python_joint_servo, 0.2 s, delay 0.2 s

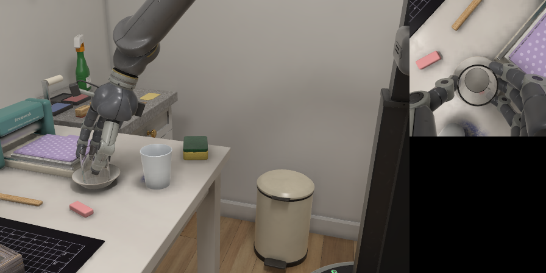R joints 71 64 -6 74 -139 -28 -133, 300 -726 67, 24 -32 -92, -79 -62 0, 58, tips 0 -42 176, 30 27 178, 0 39 178, -30 28 178. Torso joints 820. Camera 1012 -217 448, -88 -30 -37, -33 95 0
arm.servo_j([1.245, 1.113, -0.100, 1.283, -2.423, -0.484, -2.322])
arm.gripper.move(0.058)
arm.move_thumb(0.000, -0.042, 0.176)
arm.move_index(0.030, 0.027, 0.178)
arm.move_middle(0.000, 0.039, 0.178)
arm.move_ring(-0.030, 0.028, 0.178)
torso.move(0.820)

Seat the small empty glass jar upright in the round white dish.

arm.servo_j([1.246, 1.114, -0.098, 1.285, -2.423, -0.480, -2.325])
arm.gripper.move(0.064)
arm.move_thumb(0.000, -0.045, 0.176)
arm.move_index(0.030, 0.031, 0.179)
arm.move_middle(0.000, 0.044, 0.178)
arm.move_ring(-0.030, 0.032, 0.179)
